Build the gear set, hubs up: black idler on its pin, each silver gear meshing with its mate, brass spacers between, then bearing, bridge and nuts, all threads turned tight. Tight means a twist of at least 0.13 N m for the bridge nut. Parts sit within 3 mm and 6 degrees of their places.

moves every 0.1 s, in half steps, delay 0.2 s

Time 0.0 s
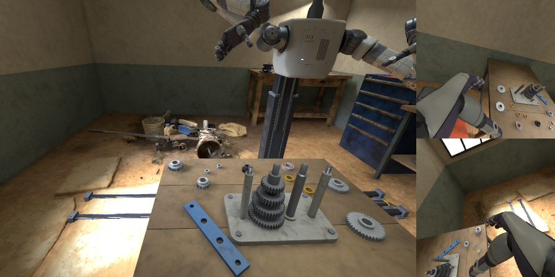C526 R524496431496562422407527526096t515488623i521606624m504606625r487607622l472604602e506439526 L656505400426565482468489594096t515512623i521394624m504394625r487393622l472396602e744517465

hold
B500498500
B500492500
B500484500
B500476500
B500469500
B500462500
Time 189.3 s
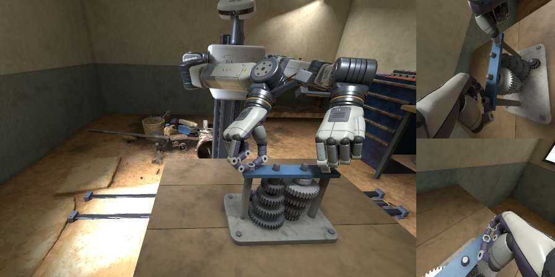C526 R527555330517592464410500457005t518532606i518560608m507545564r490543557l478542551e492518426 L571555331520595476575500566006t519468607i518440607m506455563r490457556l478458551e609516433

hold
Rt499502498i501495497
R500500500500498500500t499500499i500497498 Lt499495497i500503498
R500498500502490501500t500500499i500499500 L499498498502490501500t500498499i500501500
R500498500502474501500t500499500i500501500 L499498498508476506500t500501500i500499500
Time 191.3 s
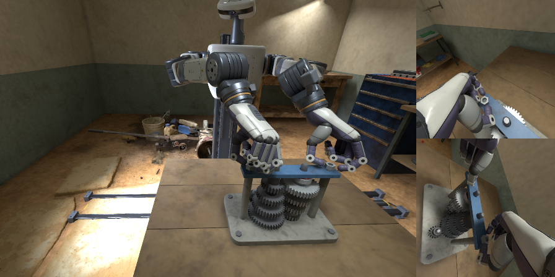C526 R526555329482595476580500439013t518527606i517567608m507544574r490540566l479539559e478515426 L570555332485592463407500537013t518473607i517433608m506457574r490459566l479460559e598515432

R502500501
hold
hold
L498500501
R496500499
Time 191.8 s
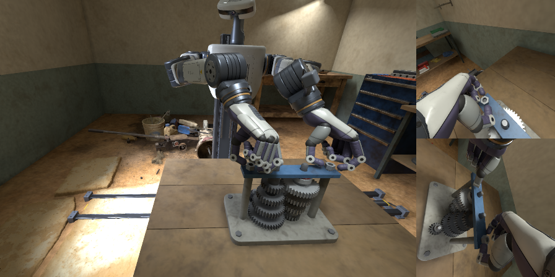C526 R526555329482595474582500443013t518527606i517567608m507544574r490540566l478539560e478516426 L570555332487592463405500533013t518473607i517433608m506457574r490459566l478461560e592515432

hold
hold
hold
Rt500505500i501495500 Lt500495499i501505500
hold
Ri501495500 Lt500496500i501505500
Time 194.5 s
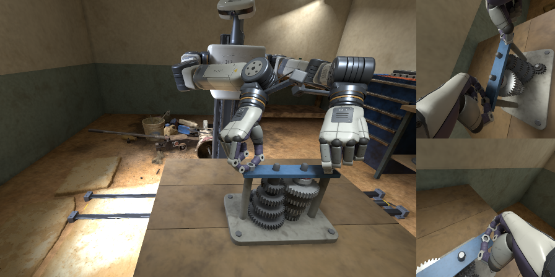C526 R526555330519592465412500452005t517532606i518560608m507545564r490542557l478541552e491519426 L571555332520596479572500570005t518468607i518440608m506456563r490458556l478458551e609515433

Rt501503498i501495497r500501499
Rt500504498
R499500498502496499500t500502499i500497499 L499500498502496501500t499497498i500503499
R499498496502488499500t500501500i500499500r500499500 L499500498503488503500t500499500i500501500
R497498497505462503500t500498500i500502500 L501498498510464512500t500502500i500498500
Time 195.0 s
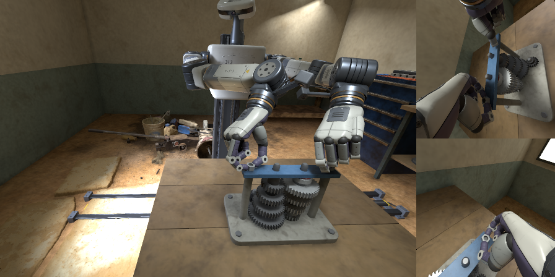C526 R526555330517592464410499457005t518532606i518560608m507545563r490543556l478541551e493518426 L571555331521595476576500565005t519468607i518440608m506456563r490458556l478458551e609516433

R496500495508422506500t500496500i500504499 L501500498520428527500t500505502i499496500
R494500495511396509500t500494499i499506499m500499502r500499502l500499501e401510502 L502500499525408543500t500505501i499495500
R495500497510394514500m500499506l500499504e424498505 L502502501521408550500t500504499e510494499
R499498498507400517500m500498507r500499506l500499503 L507502502515416550500t500501499i500497500m500500501
R506500498505408524500t500501500m500500506r500499504l501499505e491478498 L507502502505418544500t499499499m500501505r500502503l500501501e537514504
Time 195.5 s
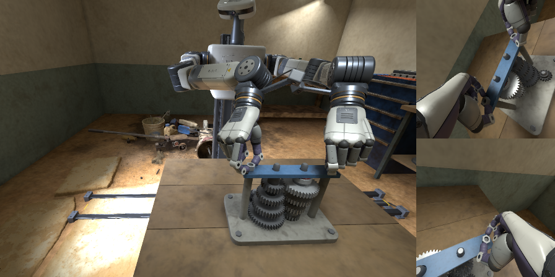C526 R526555330527595483447500415013t518527606i517566608m507544564r490542557l478541552e475520426 L570555332505600497534501594013t519473608i518436608m506456563r490458556l478458551e607514432

R503500497503412530500m500500505l501500503 L503504503498416536500m500500506r500502506l501503504e530528504
R503496497498416536500r500500502l500501503e530472497 L499502502494412529500m500500506r500501505l501503505
R501498498491416542500m500500502r500500502l500500502 L499498502492406523500m500500506l501501505
R502498499483414549500r500500502 L499500504491400519500m500500505r500500502l500500504
R502502501474408545500r500500502 L497502503489396514500r500501503l500500502
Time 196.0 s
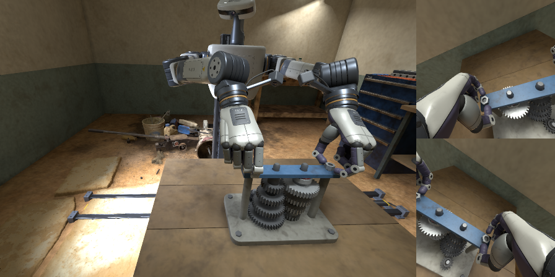C526 R526555330507600501523500403013t518527606i517567608m507543573r490541563l478540557e479514426 L570555332475596488460501592013t518473607i518434608m506456570r490460562l479461556e613517433

R502502499468402541500m500500501r500500502l501500501 L494502502488390510500r500500502l500500502
R498504499475426528500r500500502 L492500502491416505500r500500502
R498500499487464512500l501499501 L495500504496458501500
R500500500497492503500 Lr500500501
hold
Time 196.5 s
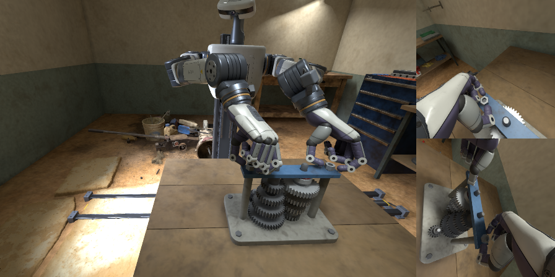C526 R525555329482595476580500440013t518527606i517567608m507543574r490540565l479540559e478516426 L570555332485592463407500537013t518473607i518433608m506456574r490460565l478461559e595517432

hold
hold
Rt500502500i501498500 Lt500497500i500503500
Rt500505500i501495500 Lt500495500i500505500
Li500505500
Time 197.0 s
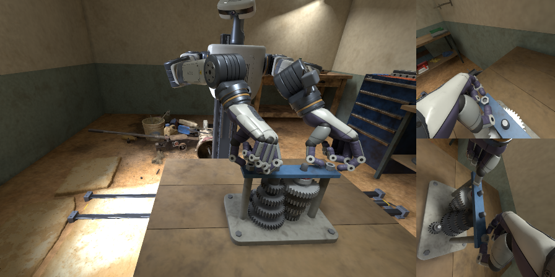C526 R525555329482595474582500443013t518527606i517567608m507543574r490540566l479539560e477517426 L570555332487592462406500533013t518473607i518433608m506456574r490460565l478461560e593517432

Ri500495500 Li501505500
Ri500495500 Lt500498500i501505500
Rt500497500i500499500 Lt500502499i500501499
Rt500499499i501498498m500500499r500500499l500500499 Lt500499498i500503498m500500499r500500499l501500499
Rt500503498i501496497m500500497r500500497l500500498 Lt500496497i501505497m500500497r500500497l501500497
Rl501500497 Li501505497
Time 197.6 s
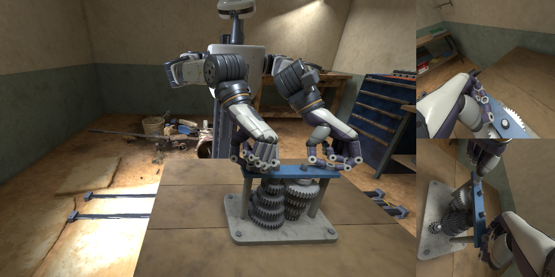C526 R525555329482595474582500442007t518530606i518561608m507543574r490540566l479539560e477516426 L570555332487592462406500533007t518469607i518439608m506456574r490460565l478461560e593517432

R499498502510526491500t500502499m500500497r500500497e504486499 L498500501503530497500t500495498i501507497m500500497r500500497l501500497
R496498501521562477500t500503499i500495498m500500497r500500497l501500497 L499500498507570496500m500500497r500500497
R498500501527586465500i501494498m500500497r500500497 L501500498510596493500m500500497l501500498e605506509
R496500501527592457500t500504499i501493498m500500497r500500497l500500498 L501500498510604491500m500500497r500499497l500500498
R496500501521590452500i501493497m500500497r500500497l500500498 L499498496510602485500m500500497l500500498
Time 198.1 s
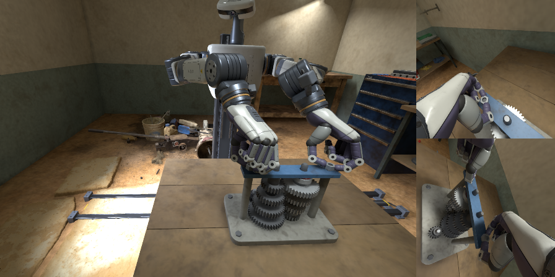C526 R525555329484597484569499428005t518532605i518561607m507543570r490540562l479539556e479515426 L570555332481593468415500553005t517467606i518439608m506456570r490460561l479461556e602518432

R496502501515586450500t501504498m500500497l500500498 L497500497509600481500m500500497r500499497l500500498e523488506
R497502503506584455500m500500497r500501498l500501498 L497498497507592473500e491476498
R499502504498590465500e474524503 L497498497501588462500t501496498m500499497r500499498l500499498
R499502504495596474500m500501498l500501499 L497498497497586453500
R501500504493600481500r499501499l500501499 L495498497489586449500
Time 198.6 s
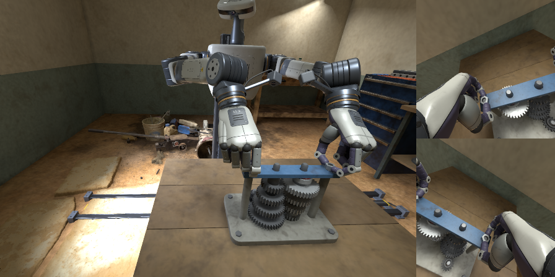C526 R526555330520598499498499400005t518532606i518561608m507543565r490540558l479539553e473516426 L570556332480598497486500599005t518468606i518440608m506456565r490459558l479460553e612516433

R502500501492606486500 L496498499481592449500r500498499l500499499
R502500501490608488500 L496498499475594455500
R502500501491590492500m500501499r500501499l500501499 L498498499476582467500e520506503
R500498500495552497500 L499498498486548481500
hold
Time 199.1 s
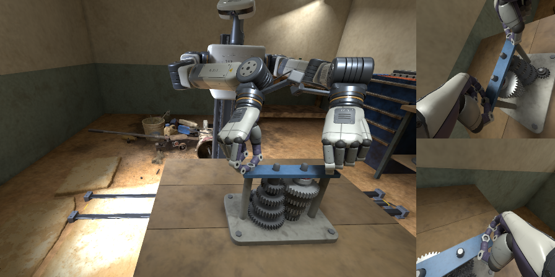C526 R526556330522592468417500445005t518532606i518560608m507544563r490541557l478541551e488518426 L571555332518597483566501575005t519468607i518441607m506455563r490457556l478459551e608516433

R498498499500504500500
hold
Lt498494496i501505498
Ri501495497r500501500 L500500500500498500500t498495497
R498498499502492501500t500502499i500498499 L500498500502492501500t499498499i500502499
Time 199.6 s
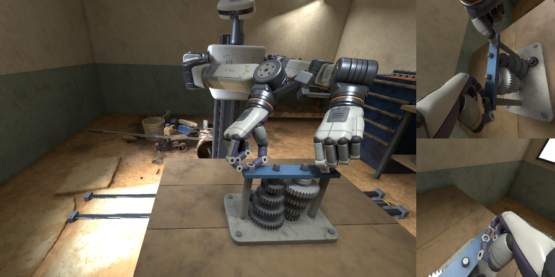C526 R526556330517591463409500458005t518532606i518560608m507545562r490542556l478542551e492518426 L571555331520595476576500565005t520468607i518441607m506455563r490457556l478459551e609515433

R497498497502480501500t500499500i500501500r500499500 L500498500506482505500t500501500i500499500
R496498495507444502500t500497500i500503500r500499500e428500496 L500498500514450519500t501503501i500497500
R494498495510408507500t500495501i499505500 L502500499522418533500t500505500i499496500
R494500495512392511500t500496500 L502502499525404545500t499506501i499494500m500501504r500502504l500500502
R497500497510394514500t500497500e439498505 L502502499519410551500t498502499m500501506l500501503
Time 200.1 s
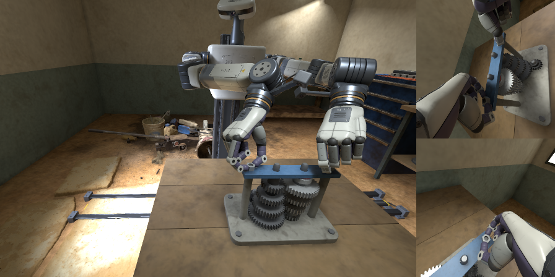C526 R527555330521592468418500443007t517531606i518562608m507545562r490542556l478542551e486518426 L571555332518597483565501576008t520470608i518439608m506455563r490457556l478459551e608514433

R501498498507402519500t500499499 L504502501510416549500t498499499m500500506r500502507l501502506
R503496497503408526500i500501500m500499503r500499502l500499501 L507504504502416541500m500500506l501501503
R505496496501412531500t500501500m500499506r500499506l500499503e525484499 L504502505497414534500m500500505r500500504
R501498498495416539500l501497504 L499500502493412527500r500500502l500500502
R501498498486416546500m500500506l501499505 L497500503492406521500m500500502r500500502
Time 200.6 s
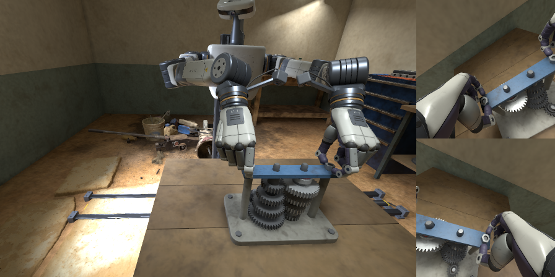C526 R526555330521598498492500400014t518527606i517566608m507545563r490541556l478541551e474517426 L570555332483598498491501600014t518473607i517433608m506456570r490460563l479460556e612515433

R504500499479414548500m499500506r500500502 L495500504490400515500
R502498499471408544500r500500502l500500502 L497500503489394512500r500500501l500500502
R500500500471410536500r500500502l500500502 L496502501490398507500
R498502499479438523500m500500501r500500502 L495502504493430504500
Rr500500502l500500502 L497500503
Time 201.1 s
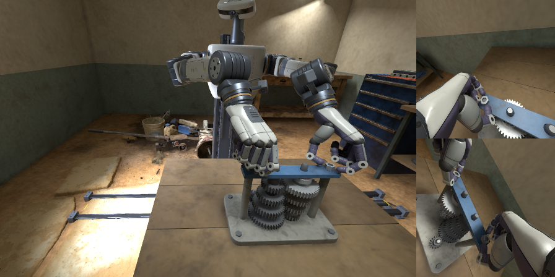C526 R526555329484597483570499428013t518527606i517567608m506544573r490541563l478539557e478516426 L570555332480593468415500552013t518473607i517433608m507456574r490460566l478461559e599515432

hold
R502500501500500500500 L504500501500500500500
R500500500l501500501
hold
Rt500505500i501495500 Lt500495500i501505500
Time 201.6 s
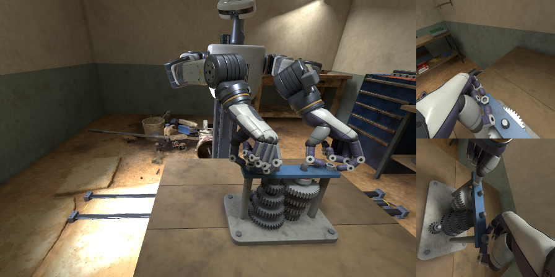C526 R526555329482595474582500443013t518527606i517567608m506544574r490541565l478539559e477517426 L570555332487592462406500533013t518473607i517433608m507456574r490460566l478460559e593515432

hold
Ri500495500 Li501505500
Ri500495500 Li499500500
Rt500497500i501495500 Li500499500
Rt500499499i500498498l500500499 Lt500502499i500503499
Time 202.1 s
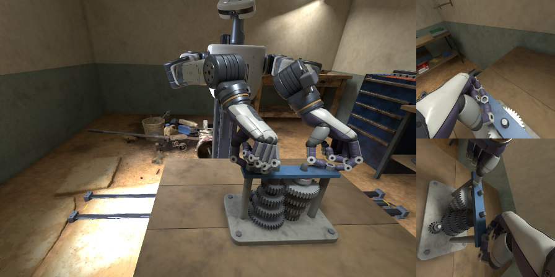C526 R525555329482595474582500443006t518531607i518562608m506544574r490541566l479539560e478517426 L570555332487592462406500533007t518468607i518437608m507456574r490460566l478460559e593515432

Rt500502498i500496497m500500498r500500498l500500498 Lt500499498i501506498m500500498r500500498l501500498
Rt501505497i501495496m500500497r500500497l500500497 Lt500497497i501507497m500500497r500500497
R496500501507520494500m500500497e500492500 L499500498502522499500m500500497l501500497
R496500501519556480500t500505498i501493497m500500497r500500497l501501497 L499500496507562496500t500495498i501507497m500500497r500500497e580498502
R498498501528584467500t500504499m500500497r500500497 L501498498510594493500t501496499m500500497r500500497l500500498
